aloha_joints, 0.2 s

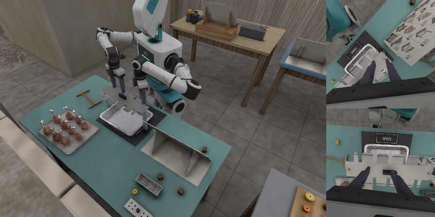R joints 111 0 -90 81 -70 93 -112, 405 71 285, 1 0 -100, -23 97 0, 78. L joints 110 65 -83 123 -68 106 44, 340 270 299, 0 0 -100, 30 95 0, 38. Torso joints 387. Base. Camera 740 1065 1091, -40 -59 -70, -82 57 -1
[1.926, 1.135, -1.441, 2.147, -1.183, 1.856, 0.776, 0.30, 1.935, 0.006, -1.577, 1.417, -1.217, 1.619, -1.957, 0.61, 0.387, 0.000, 0.000, 0.000]

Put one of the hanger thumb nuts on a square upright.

[1.927, 1.134, -1.441, 2.146, -1.182, 1.858, 0.776, 0.30, 1.949, 0.191, -1.597, 1.589, -1.198, 1.612, -1.799, 0.61, 0.386, 0.000, 0.000, 0.000]
